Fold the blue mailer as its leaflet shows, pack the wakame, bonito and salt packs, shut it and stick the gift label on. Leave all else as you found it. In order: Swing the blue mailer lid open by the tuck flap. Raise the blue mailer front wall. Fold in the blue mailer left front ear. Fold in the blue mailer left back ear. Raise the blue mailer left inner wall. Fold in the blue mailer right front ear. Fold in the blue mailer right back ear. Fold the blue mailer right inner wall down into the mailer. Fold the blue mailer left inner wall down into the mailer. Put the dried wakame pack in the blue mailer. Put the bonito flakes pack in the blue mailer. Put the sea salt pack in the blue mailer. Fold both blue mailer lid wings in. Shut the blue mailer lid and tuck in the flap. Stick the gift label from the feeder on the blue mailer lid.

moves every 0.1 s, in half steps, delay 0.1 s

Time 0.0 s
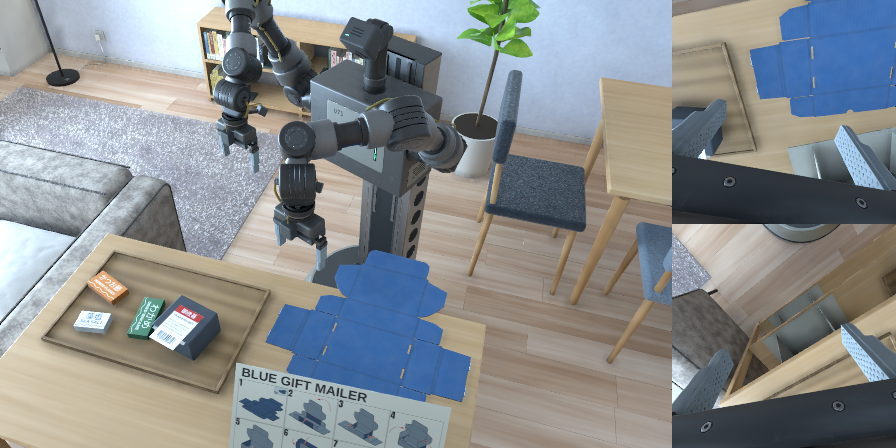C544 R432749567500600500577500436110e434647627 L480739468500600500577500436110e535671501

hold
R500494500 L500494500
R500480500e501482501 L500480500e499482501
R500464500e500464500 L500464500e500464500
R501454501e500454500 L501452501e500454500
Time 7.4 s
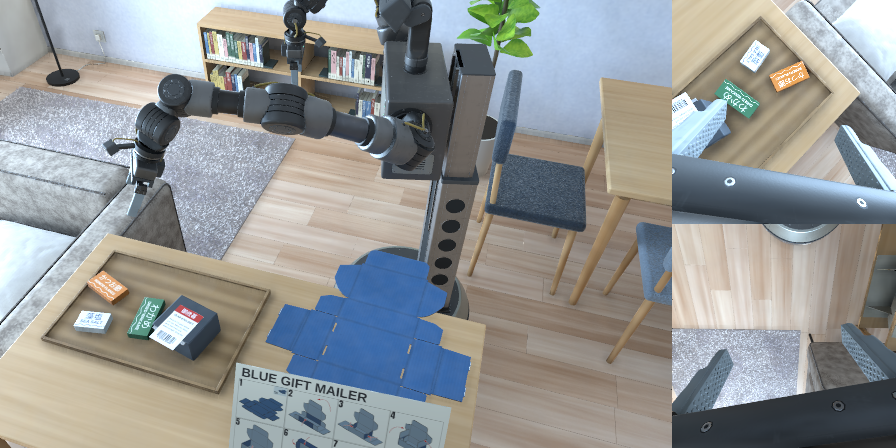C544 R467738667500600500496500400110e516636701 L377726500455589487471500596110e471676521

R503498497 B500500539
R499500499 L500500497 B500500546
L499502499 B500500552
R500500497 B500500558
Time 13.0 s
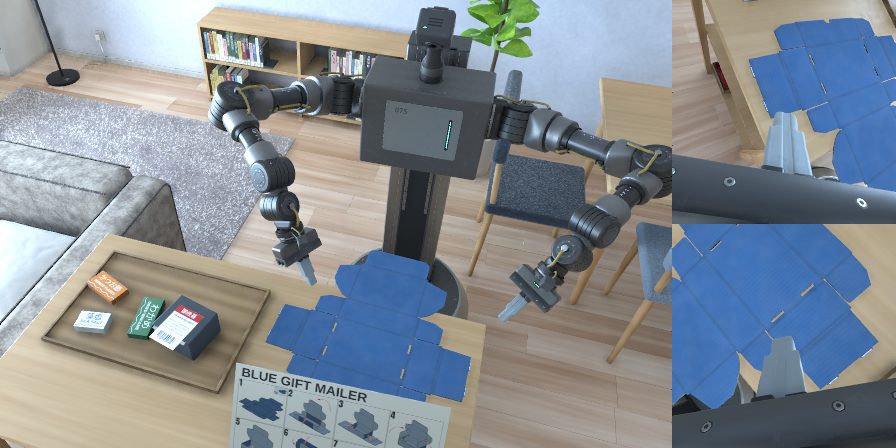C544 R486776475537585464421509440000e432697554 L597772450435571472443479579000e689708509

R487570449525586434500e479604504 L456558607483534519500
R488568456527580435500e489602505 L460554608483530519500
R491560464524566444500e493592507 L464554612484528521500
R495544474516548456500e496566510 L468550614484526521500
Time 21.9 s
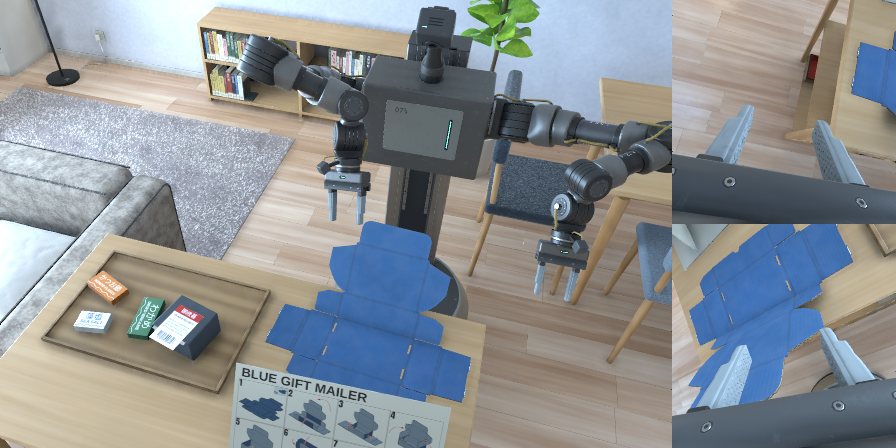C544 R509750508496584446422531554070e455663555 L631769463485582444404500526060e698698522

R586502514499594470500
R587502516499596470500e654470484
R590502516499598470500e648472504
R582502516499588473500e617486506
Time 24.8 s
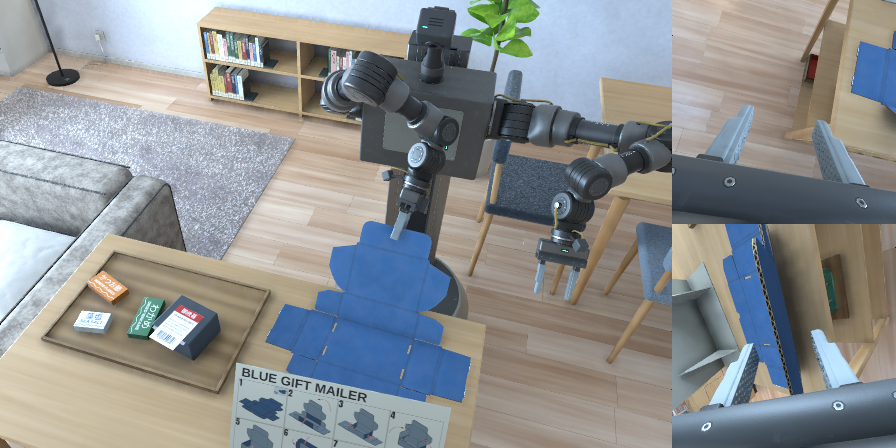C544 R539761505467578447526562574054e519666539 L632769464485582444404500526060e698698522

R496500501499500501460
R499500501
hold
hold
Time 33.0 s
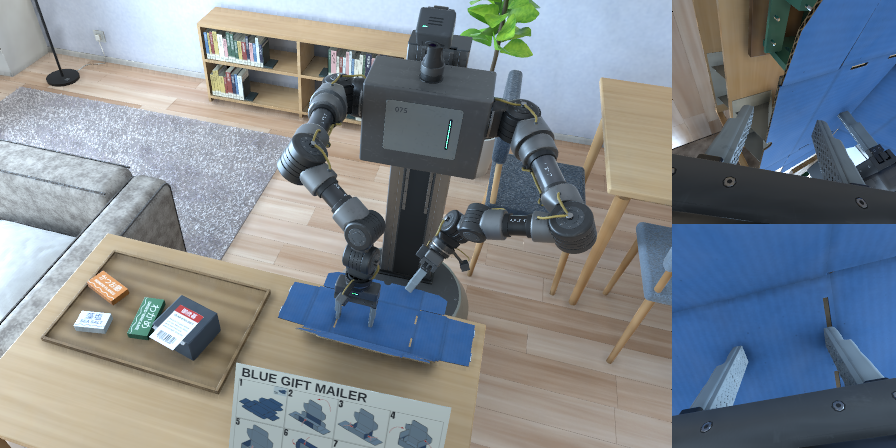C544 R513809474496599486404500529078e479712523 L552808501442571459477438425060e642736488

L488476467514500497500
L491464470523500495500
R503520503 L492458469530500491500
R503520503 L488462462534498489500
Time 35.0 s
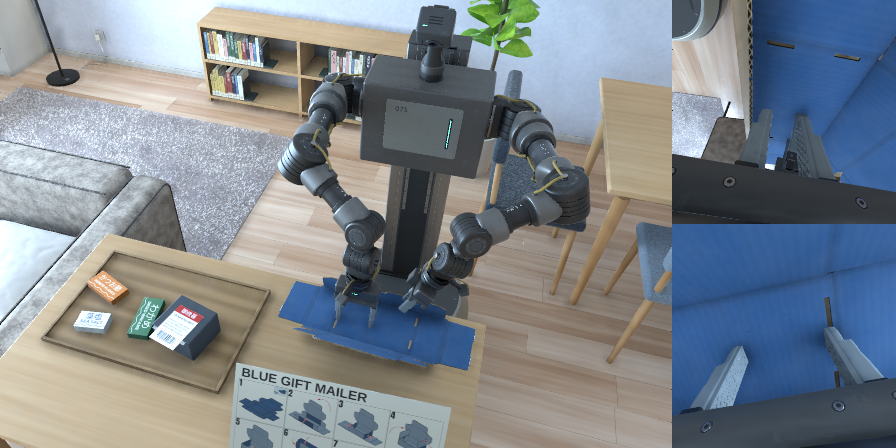C544 R513809474496599486405500530078e479712523 L545790474459590512460494408019e630707487

L536490529455582499500
L536494529452586499495
L536496529452588499500
L538498528450588500495e528466512
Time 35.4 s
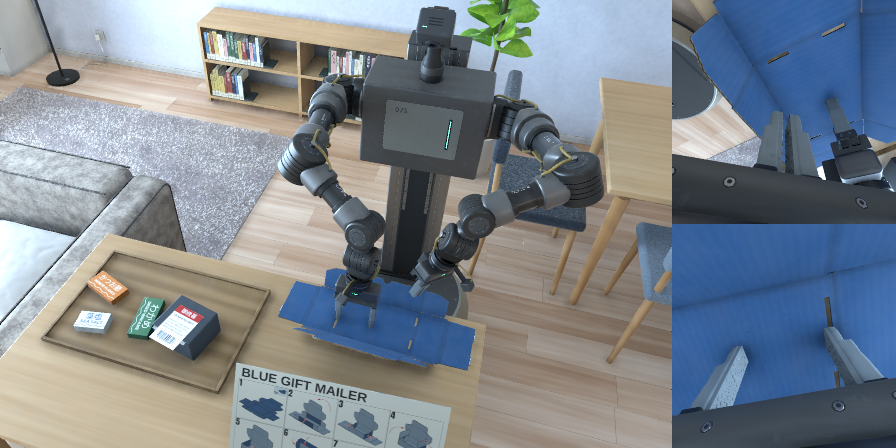C544 R513809474496599486405500530078e479712523 L553787481464593503419470450004e634697489

L538498530452584502500e537472512
L546504533456566512500e572498511
L556514541466538528500
L560518542478512538500
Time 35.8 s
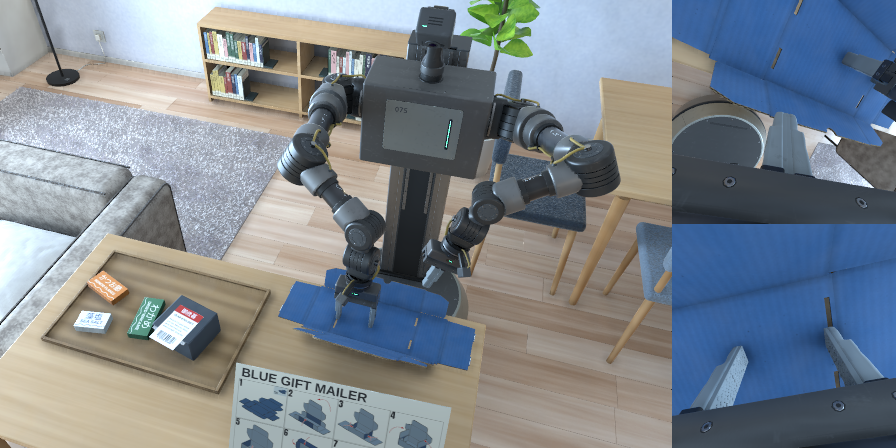C544 R513809474496599486405500530078e479712523 L561786488460591492409461514000e643693491

L556516538487498538500
L536512523494494528500
L515506510497496514500
hold
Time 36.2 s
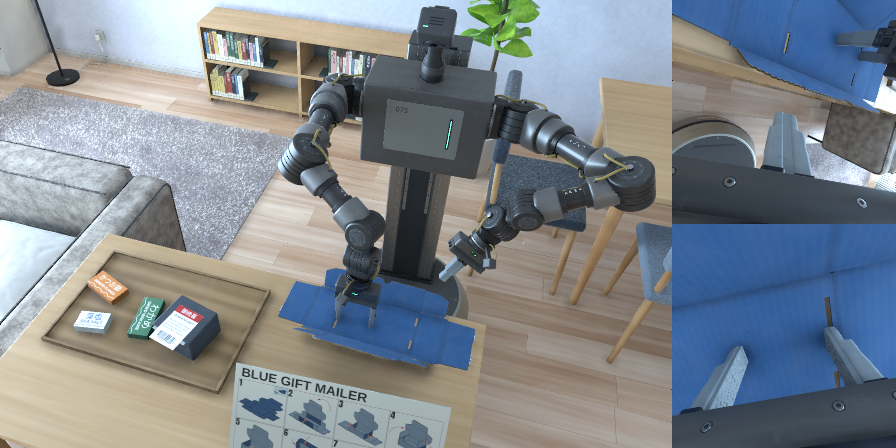C544 R513809474496599486405500530078e479712523 L572789496439577483422443523000e671708497

hold
hold
hold
hold
L499504496
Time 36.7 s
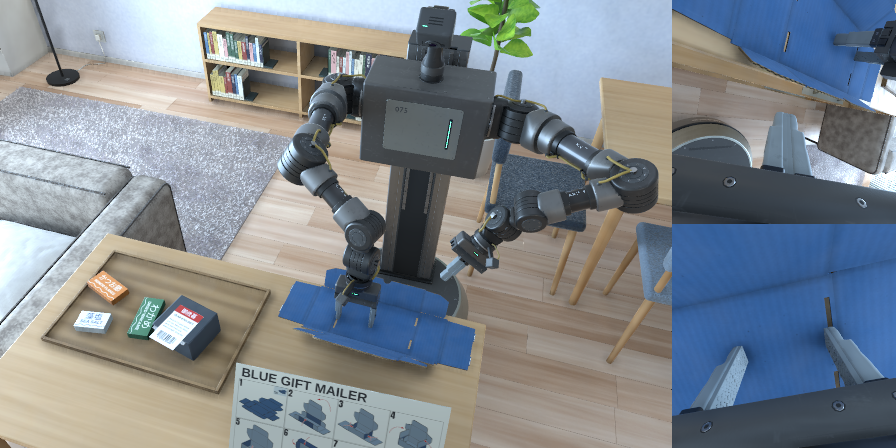C544 R513809474496599486405500530078e479712523 L573790496437576483422441523000e672710498

hold
hold
hold
L503524489503502506500
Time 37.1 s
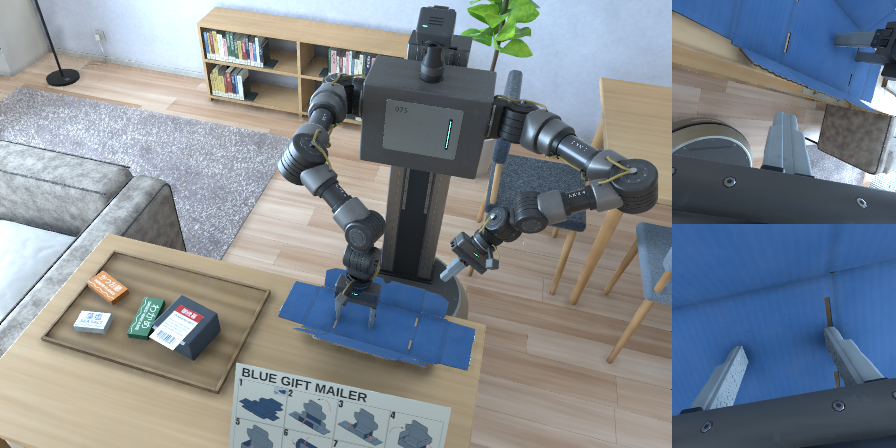C544 R513809474496599486405500530078e479712523 L573790496437576483422441523000e672710498

L505550479504504513500
L502564468505504514500e522564509
L495560460504504513500
L488540453
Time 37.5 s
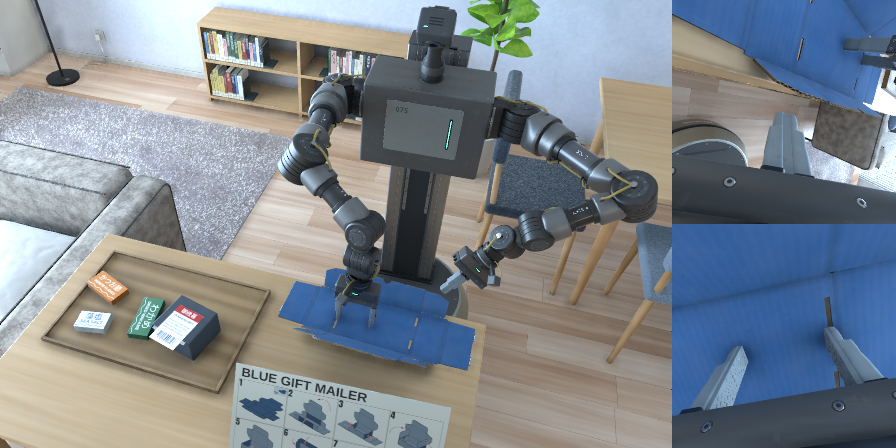C544 R513809474496599486405500530078e479712523 L573799491431571486428435523000e676719500

L484518446
L478494443
L471484444
L460482453
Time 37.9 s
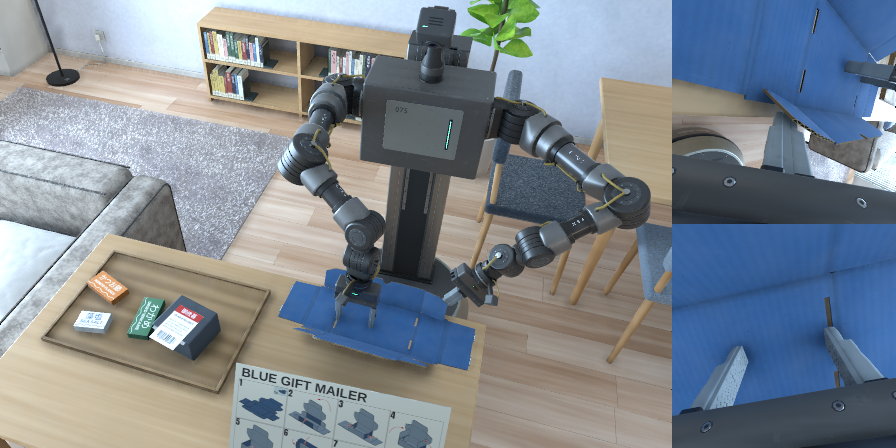C544 R513809474496599486405500530078e479712523 L569802481430570487429433524000e673723498

L448484464e448488475
L441488482e442490475
L439492497e445496478
L447498509e455504482
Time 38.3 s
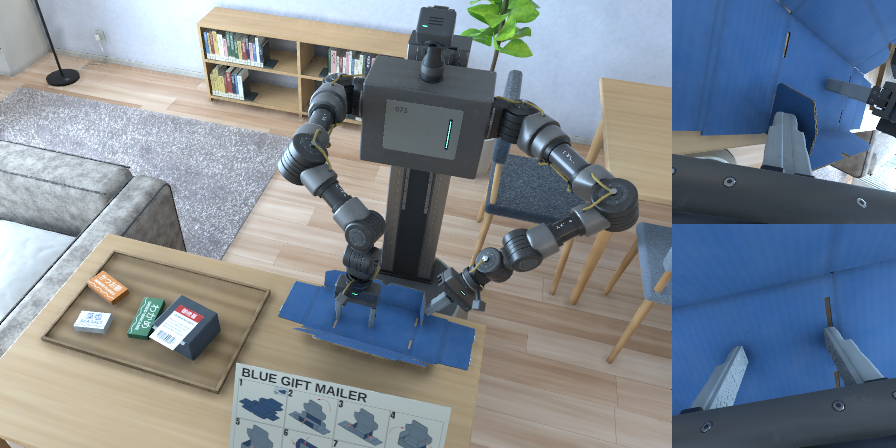C544 R513809474496599486405500530078e479712523 L559799475430570487429434524000e663720493

L464500512e470502490
L508494503501500501500e513496504
L550484485e548486518
L576480466e567480527
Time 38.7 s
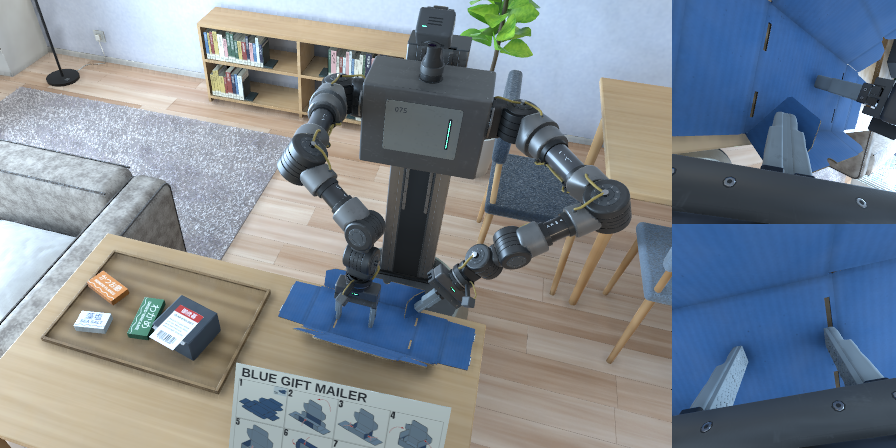C544 R513809474496599486405500530078e479712523 L556797476430570487429433524000e658720491

L575484448
L560494418
L537508395
L518520383
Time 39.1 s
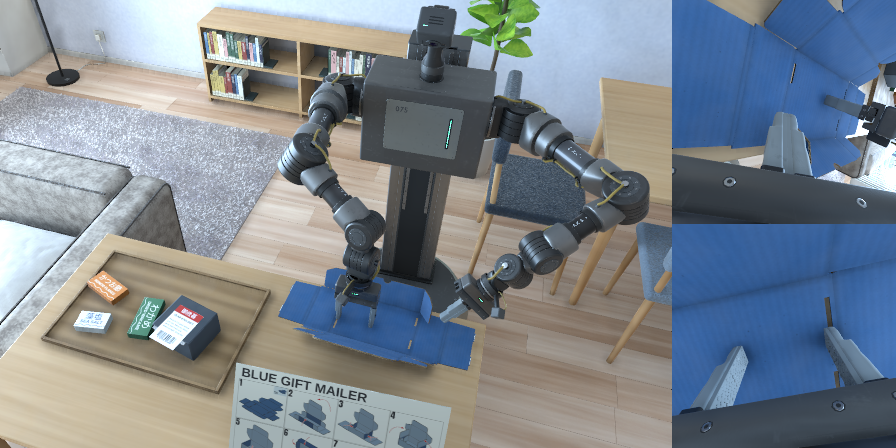C544 R513809474496599486405500530078e479712523 L570795463429570487430433524000e669717496

L504526383
L492532388e430524473
L482538395e416528473
L469538413e414538477
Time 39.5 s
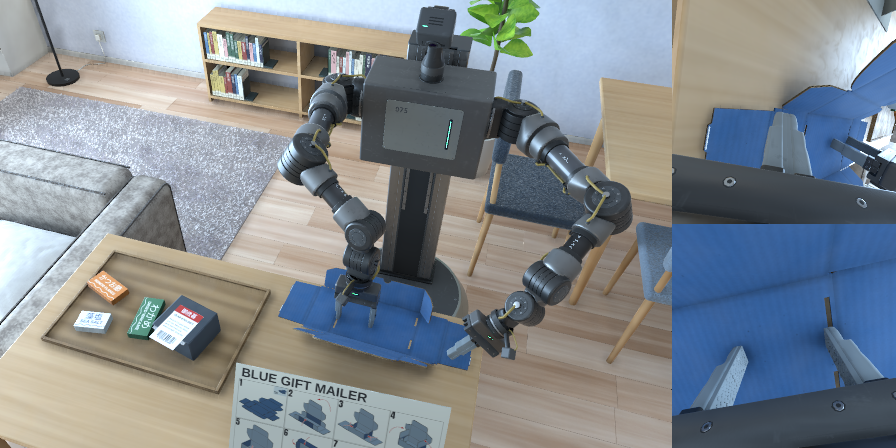C544 R513809474496599486405500530078e479712523 L570800439429570488430433524000e659721491

L462532434
L455518471
L453504506
L468486533
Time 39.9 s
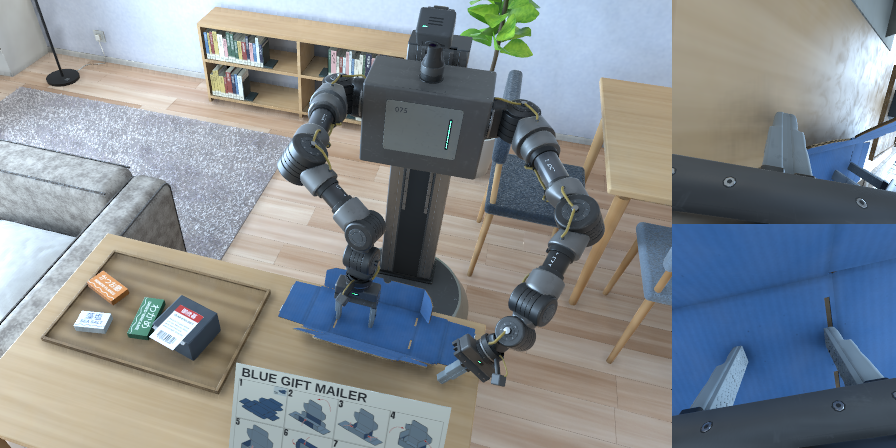C544 R513809474496599486405500530078e479712523 L562805429429570488430433523000e643728488

L485478548
L489478558
L477484569
L466486566
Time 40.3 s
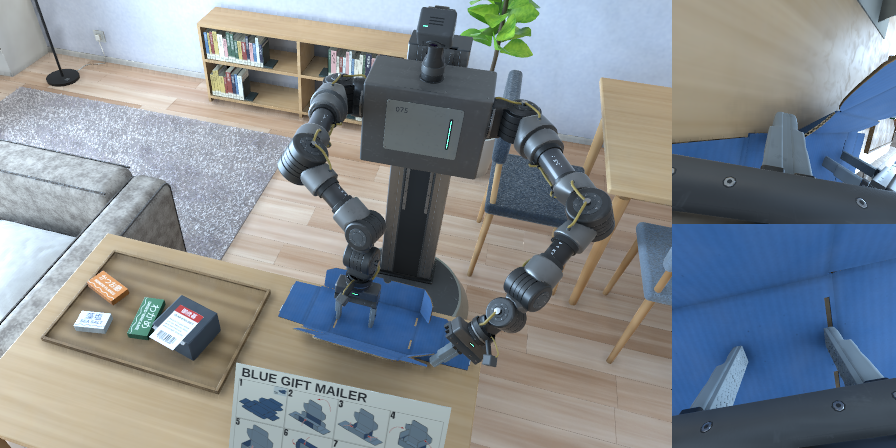C544 R513809474496599486405500530078e479712523 L559801439430570487429433523000e648724488

R501520504 L459488559
L450490546e480486494
L443496533
L443502519
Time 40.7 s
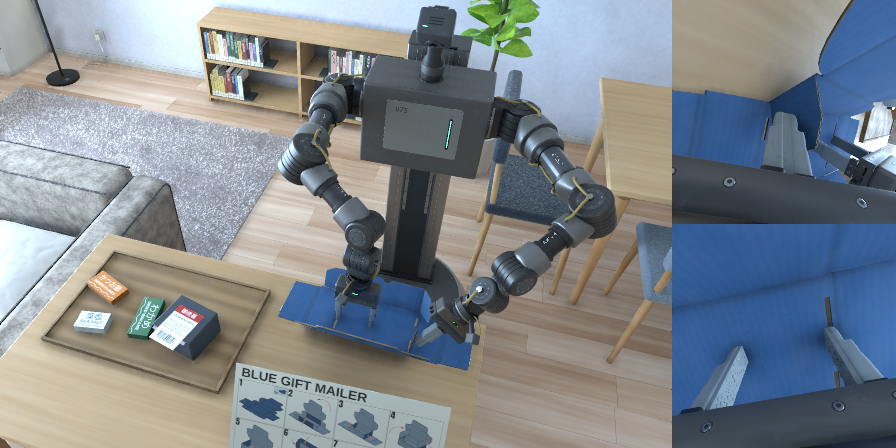C544 R513809474496599486405500530078e479712523 L550798451430570487429433523000e649721488

L459506506
L500496497500500497500
L538484494500502494510
L568474490499502490508
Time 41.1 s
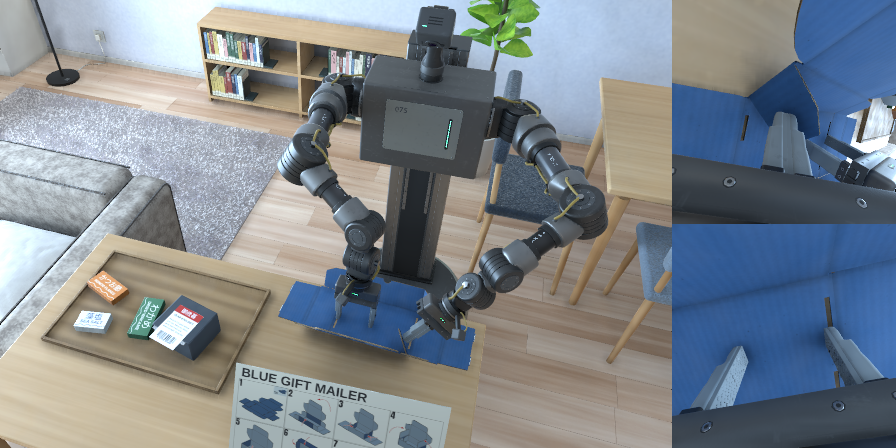C544 R513809474496599486405500530078e479712523 L546797452431571487428434524000e643721487

L577476490497502486525
L578484492492500480500
L571498496488500473539e518448510
L566510500481496466500
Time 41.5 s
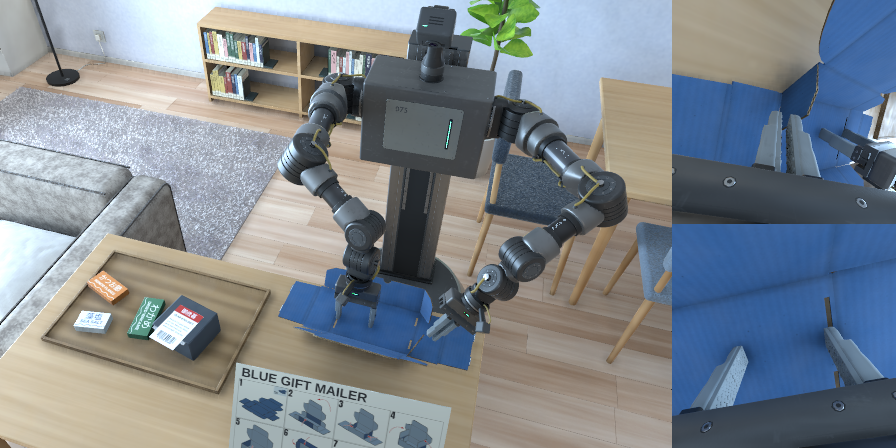C544 R513809474496599486405500530078e479712523 L562793451439578484422444527014e652713490

L562518501475494460540e496464504
L562522504473494457528e489480500
L562522504474496458500e490492498
L551516501478496466500
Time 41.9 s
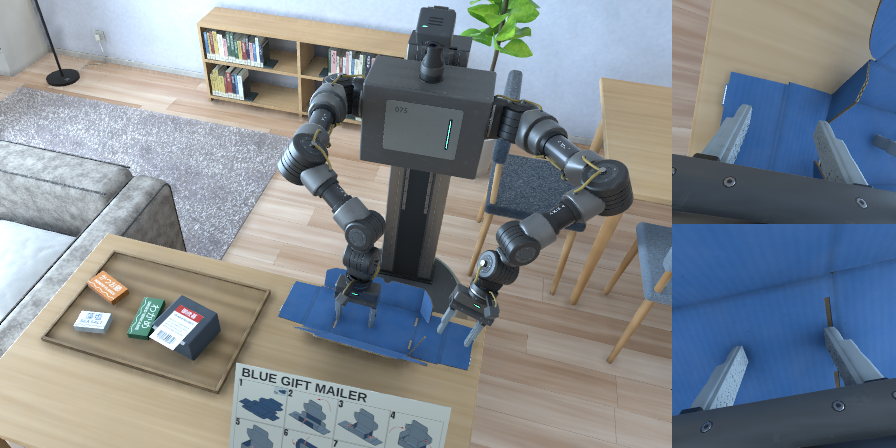C544 R513809474496599486405500530078e479712523 L575796452463587468409473531064e653705491

L540512501482496473500
L520506500490498484500
hold
L500504497499500499500
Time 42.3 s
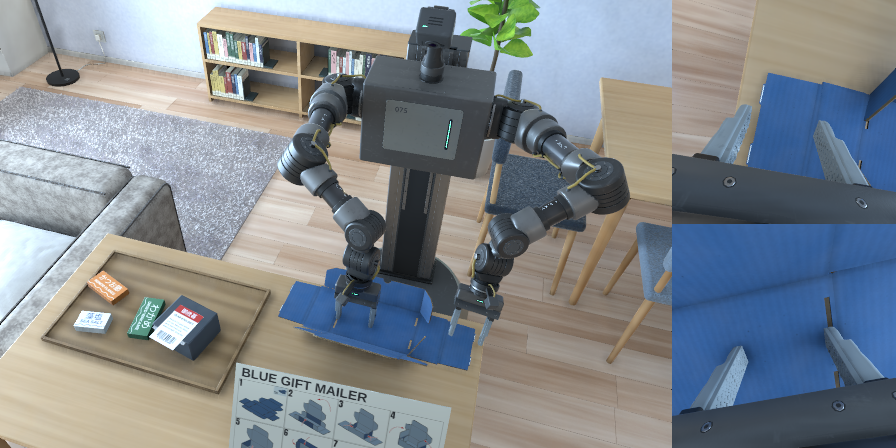C544 R513809474496599486405500530078e479712523 L582798453478588458405491531064e650704490

hold
hold
L499530499
L499556499
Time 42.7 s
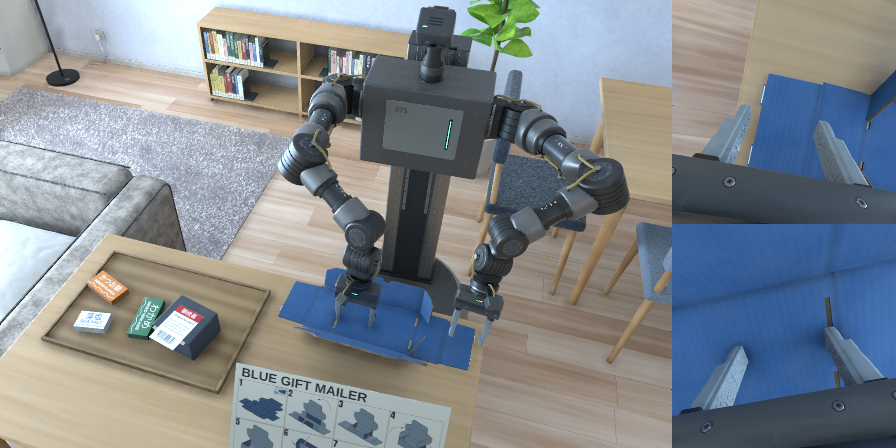C544 R513809474496599486405500530078e479712523 L582798452478588457405491531064e649704490

L500554497
L500534497
L499520499
L497514500
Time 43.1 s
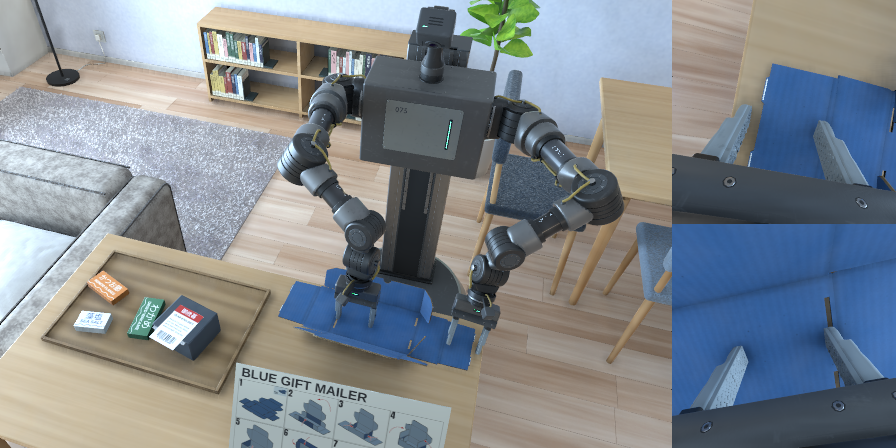C544 R513809474496599486405500530078e479712523 L582808452478588458405491531064e648711489

L490510501
L482510504
L473510507
L467508509
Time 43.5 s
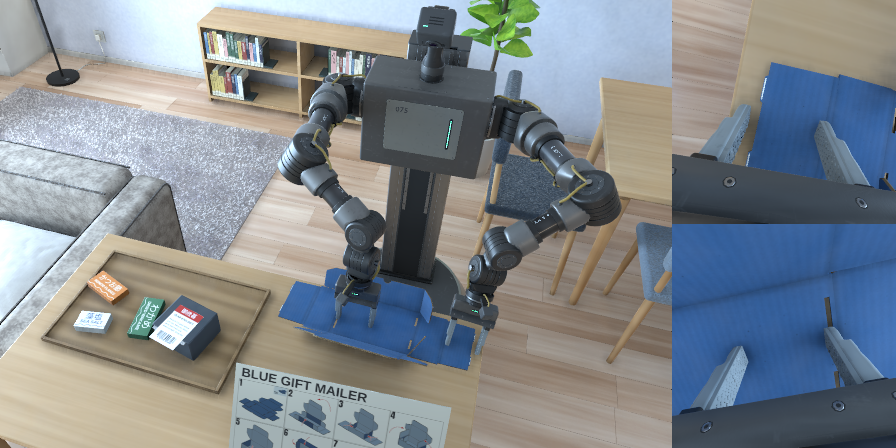C544 R513809474495599486405500530078e479712523 L581808453479588456405493531065e647711488

L473500507
L480492502
R503520503501498499503 L483480503
L482470504
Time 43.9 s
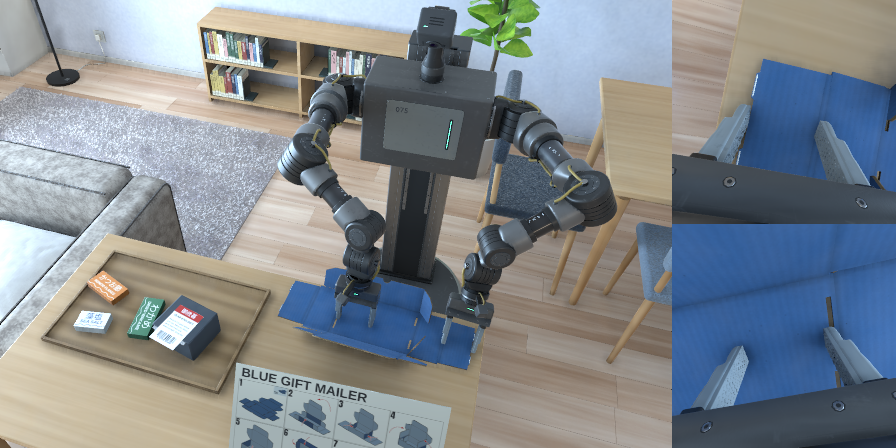C544 R513809474496599486404500530077e479712523 L579807454480588457405494531066e644711488

L479464504e497474503
L474460505e496468504
R500520503 L469460508e489472503
L463460508e483472503
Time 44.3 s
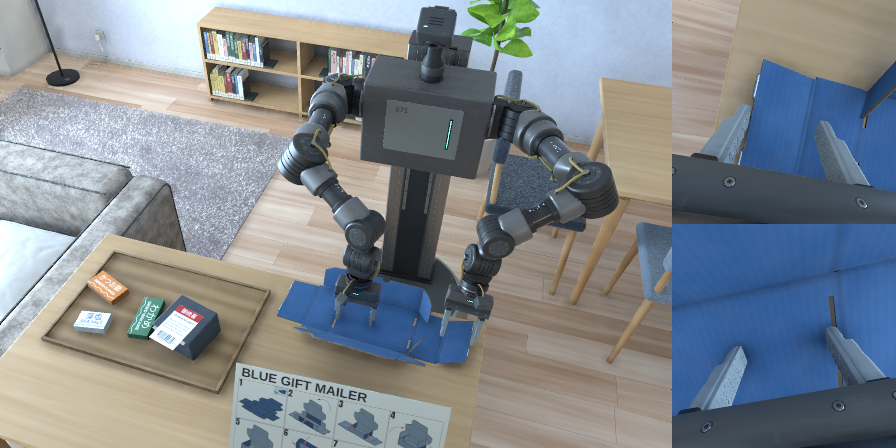C544 R514809474496599486404500529080e479712523 L577799454479588457405493531065e643705488

L456464512e473476501
L456470512501502504489e473480501
L480486502504502510500
R500520503 L510498493507502516482
